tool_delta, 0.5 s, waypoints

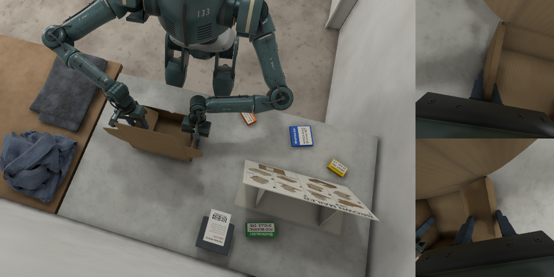R -301 1075 432, 15 96 -23, -95 20 22, 48. L -74 1129 377, -10 92 -38, -97 0 25, 10. Base. Camera 1951, -2 94 33, 100 2 0

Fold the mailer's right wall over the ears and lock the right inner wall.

R498501508497504499497 L500501503500502500499 B500500500
